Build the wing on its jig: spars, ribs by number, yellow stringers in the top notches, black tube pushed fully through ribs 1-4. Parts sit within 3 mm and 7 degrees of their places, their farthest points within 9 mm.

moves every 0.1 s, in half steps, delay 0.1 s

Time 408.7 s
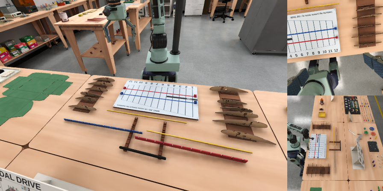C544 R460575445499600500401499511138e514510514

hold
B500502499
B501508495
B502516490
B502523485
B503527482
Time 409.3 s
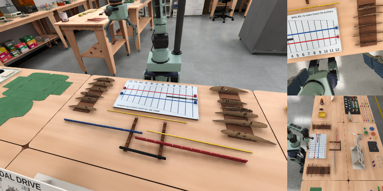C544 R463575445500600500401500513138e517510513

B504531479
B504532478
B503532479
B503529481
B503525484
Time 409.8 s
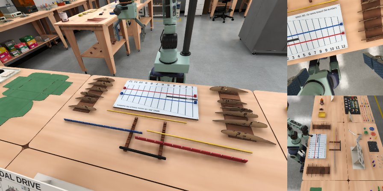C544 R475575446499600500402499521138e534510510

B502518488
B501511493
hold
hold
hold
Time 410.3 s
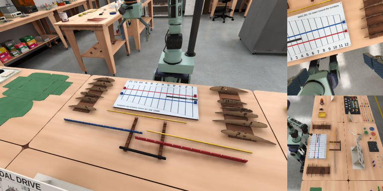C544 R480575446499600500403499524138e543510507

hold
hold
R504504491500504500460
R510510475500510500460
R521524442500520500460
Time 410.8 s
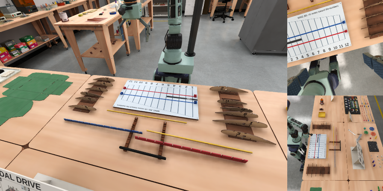C544 R480575445499600500403499526134e542510507

R532538414499530498460
R540550396498536499460
R544556388498540499460
R545558386498540499460
R543558384496540499460
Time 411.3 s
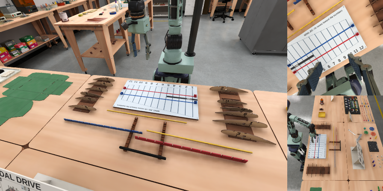C544 R489587420500600500416500554066e542509492

R542558382496542499461
R545556384496542499500
R545558384496542501500
R543558384496542501500
R542558382494542502500
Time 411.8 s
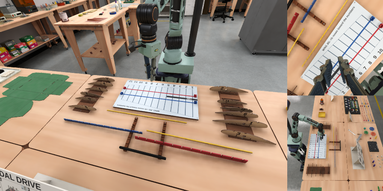C544 R501603388500600498442501582019e542512467

R544558382494540500500
R543556384496540499500
R544556382496542501500e527558403
R544558382494542502500e530566407
R543556384494542502500
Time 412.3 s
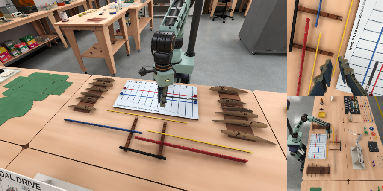C544 R513619357498600496477503597019e547525440

R542558382494542502500
R540558381496540501500
R540554389496538501500
R535550401496534501500
R524538429496524501500
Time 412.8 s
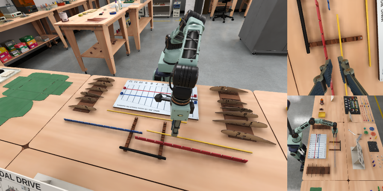C544 R524634327495600496515505599019e551551416

R512522461496514501500
R504506484
R500498494
hold
hold
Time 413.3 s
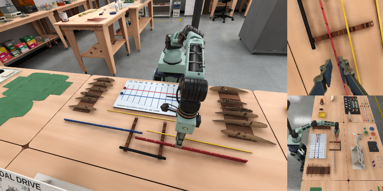C544 R527638319494600495524507597019e549564409

hold
hold
R499508502500500500494
R497518505
R499534504499500498500
R501544502
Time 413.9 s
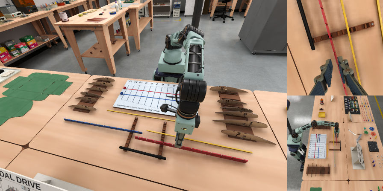C544 R526640320494600494523507597014e549563409

R498540501
R500526500500500500486
R500512500
hold
hold
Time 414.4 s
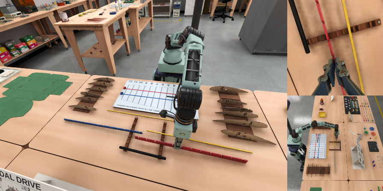C544 R526648320495600494523507597003e550565408

R500498500
R500488500
R499474502
R495454520
R489444543
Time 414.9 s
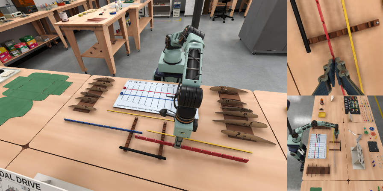C544 R526646320495600494523507597003e550564409

R482456571502500499500
R475480598
R472494616504500499500
R472498622
R470500625506500498500
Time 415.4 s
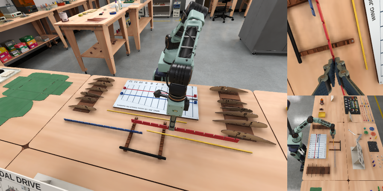C544 R521637341496600494523507597003e553541423

R470500623
R470500623
R470500623506502498500
R470500623
R469500621
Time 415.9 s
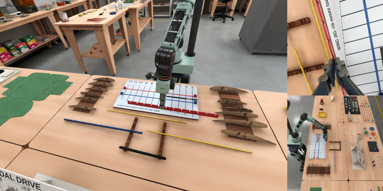C544 R513637374497600496524505597003e551523443

R470500623504500499500
R470502623506500498500
R470510616
R471518612504500499500
R477522589504500499500
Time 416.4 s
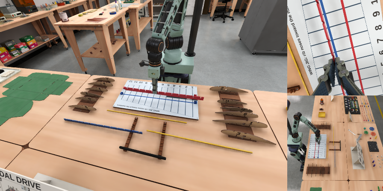C544 R505638406498600498524502597003e546513463

R484522563
R492516531
R495510512
hold
hold
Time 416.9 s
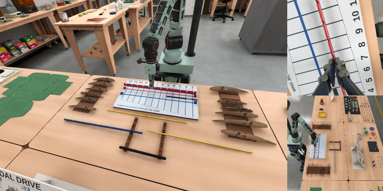C544 R501643421499600500524500597003e543512469

R502500499
hold
hold
R499500498499500498500
R499502496501500496500
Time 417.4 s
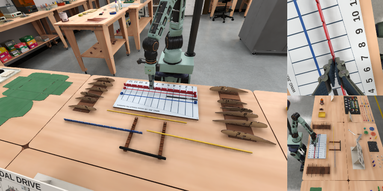C544 R501643421499600500524500597003e543512469

R499508498
R500514500
R501520502
R500522500e506508476
R500518500
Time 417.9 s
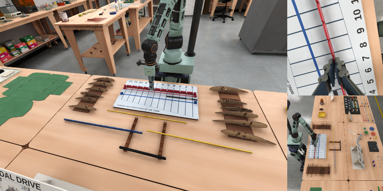C544 R501646421501600500523499597003e543513465

R500512500
hold
hold
R500504500501502502513
hold
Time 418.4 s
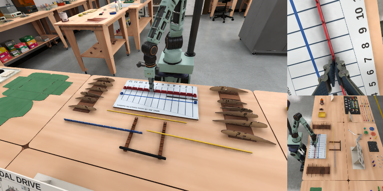C544 R501648421501600500523500597003e543514462

hold
hold
R500498500
R500490500
R500478500
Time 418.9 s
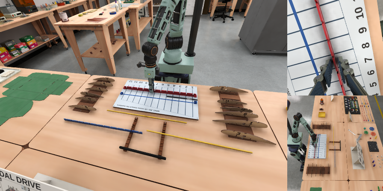C544 R501649421500600500524500597019e543514462

R500456500
R500440500
R500448500
R500470500
R499488498
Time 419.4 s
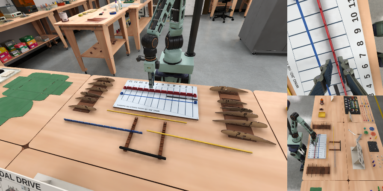C544 R501638421500600500524500597019e544511473

hold
hold
hold
B503497500
B510491500
B518485499
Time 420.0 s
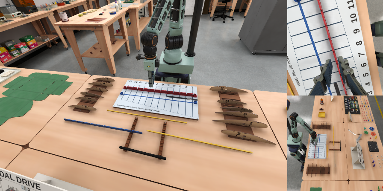C544 R501636421500600500524500597019e543511473

B521482499
B517485499
hold
hold
hold
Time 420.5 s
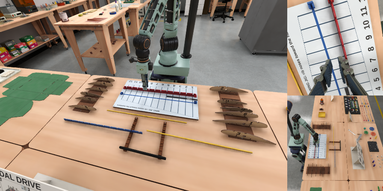C544 R491636414501600500525499597019e534511467

hold
hold
hold
R499500498
R493500491
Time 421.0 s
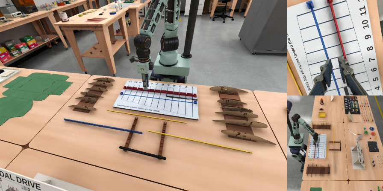C544 R492636415500600500524500597019e535511468

R486500479
R468500453
R450500427
R437502408499500498500
R429502395
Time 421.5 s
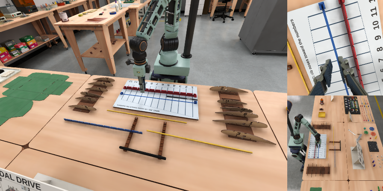C544 R486636405500600501525499597019e534514456

R428502391
R428502391496500501500
R429500393
R427500394
R427506394498500499500
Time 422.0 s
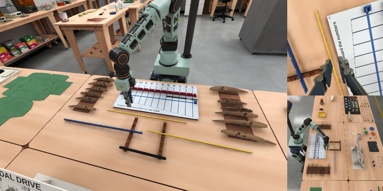C544 R466636377501600500524499597019e525530429

R426510392
R431514401
R443516414496500501500
R461512442
R477506469
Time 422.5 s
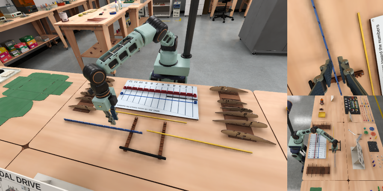C544 R448639350502600500524499597019e506556413

R492500486
hold
R499498498498500501500
R498498501
R499500502500500500494
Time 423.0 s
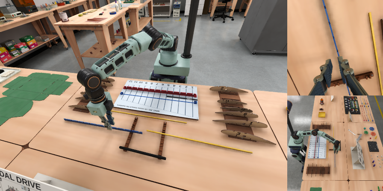C544 R446640346502600499524500597019e502561411

R501508512500500500500
R505516519
R505532517
R502546508500498500500
R501544502
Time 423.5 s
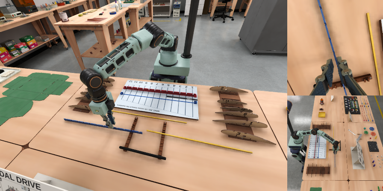C544 R446643349502600498524501597013e504559412

R500526500500500500487
R500510500
hold
hold
R500498500
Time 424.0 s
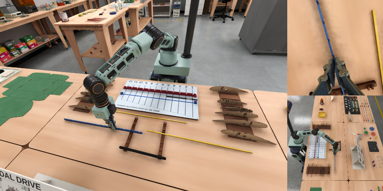C544 R446650349502600499523501597003e504561411

R501486502
R505468505
R525444514
R547432528e556430522
R578448547501500502500e580414532
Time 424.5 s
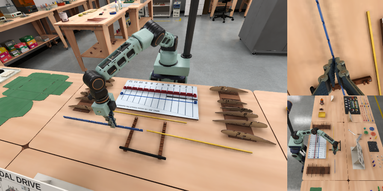C544 R448643350502600498523501597003e507555413

R603474563502500501500
R616492571
R616498571504500501500
R618500571
R618500573
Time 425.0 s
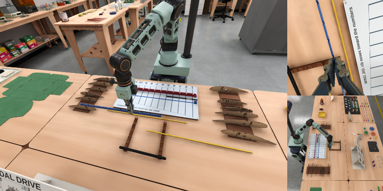C544 R475636366501600498524502597003e529532426

R616502573
R618506573504502501500
R618514571
R615522570
R606530566502500499500
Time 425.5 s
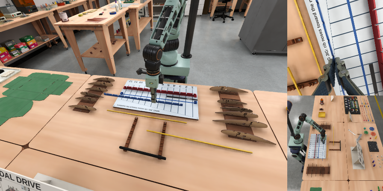C544 R506638386500600499524501597003e543518448

R593530559
R563522540502500499500
R538514523
R515506508
hold
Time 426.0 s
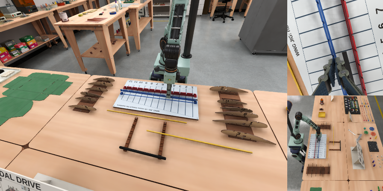C544 R527645399499600500524500597003e546514459

hold
hold
R499500498500498500500
R497502497
R498508499
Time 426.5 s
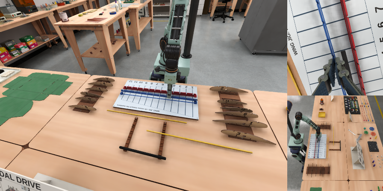C544 R528645399500600500524500597003e546514459

R498514501
R500520500
R500522500
R500518500
R500510500
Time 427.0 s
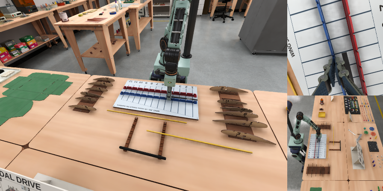C544 R528649399500600500523500597003e548515455

R498506501
hold
hold
R500504500500500500513
hold
hold
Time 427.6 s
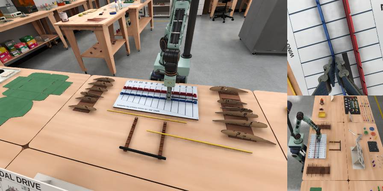C544 R528650399500600500523500597003e548515454

hold
hold
hold
R499494498
R499484498
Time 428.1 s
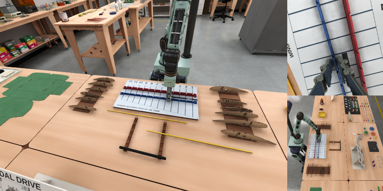C544 R528650399500600500523500597018e548515454

R501462498
R509434495
R525430487
R550450471
R576474454
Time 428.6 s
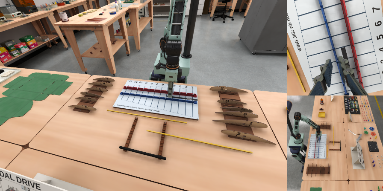C544 R530638397500600500523500597019e545512463

R594492442
R603500438e558522455
R608502434
R606502435
R606500435
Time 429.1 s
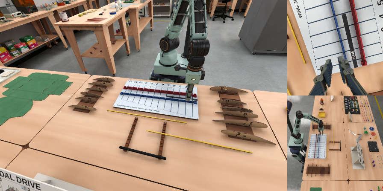C544 R555635382499600500524500597019e557517455

R606500435
R609502436
R606502435
R604502435
R606500435
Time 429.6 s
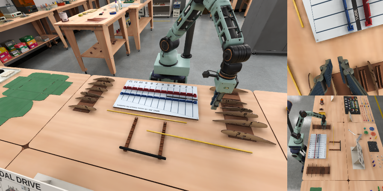C544 R584635365499600500524500597019e572528443

R606502435500500500500
R599502439
R590502444
R567500456
R540500472
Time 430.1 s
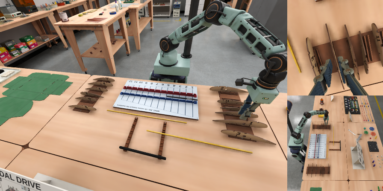C544 R611635348498600501524499597019e584547428

R519498486
hold
hold
hold
R501508510499498498494
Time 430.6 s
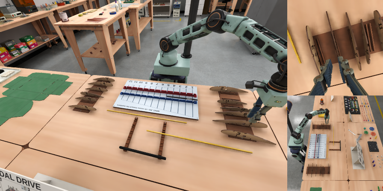C544 R617635344499600500524500597019e585553425

R503520520
R503540518
R502554508
R498548501
R498530499498500501487
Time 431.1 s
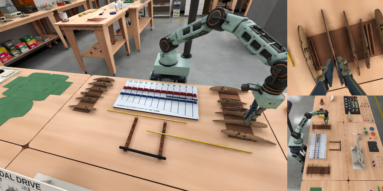C544 R618643347500600500523500597013e587552426

R498512501
hold
hold
R500498500
R500486500
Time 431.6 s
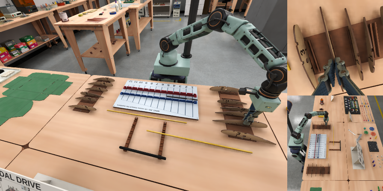C544 R617646347500600499523501597003e587553426

R499470502500498500500
R487446512500488500500
R472432527500476500500
R455446546502460499500e473432545
R440474560502450501500e466432549
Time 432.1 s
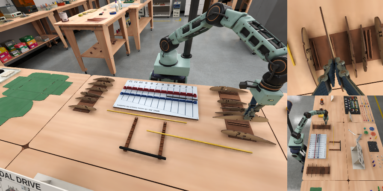C544 R614636350500600499514501599003e584545430

R435494566501444502500e456432550
R432498567500440500500e451438547
R430498568502440499500
R430500568502440501500
R432500569501440502500
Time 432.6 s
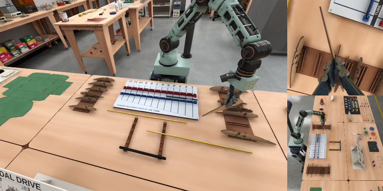C544 R597633367501600499463501593003e572527444

R432498569501440502500
R432498567502440501500
R430500568502440501500
R433504565500442500500
R435508564500444500500
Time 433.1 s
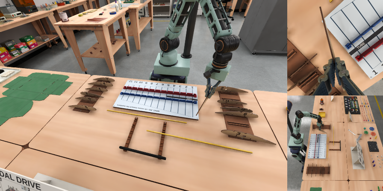C544 R578633386500600499419500558003e557516457

R447514554502452501500
R461516540502464501500
R479514521501480502500
R490508507
R498504501
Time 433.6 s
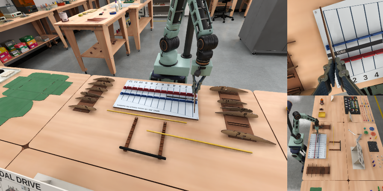C544 R566636398500600500403500524003e548512465

hold
hold
hold
R499508498
R497518497
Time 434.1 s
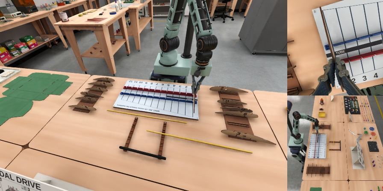C544 R565637398500600500403500523003e548512465

R497528497
R499532498
R500530500
R501524502
R501518502
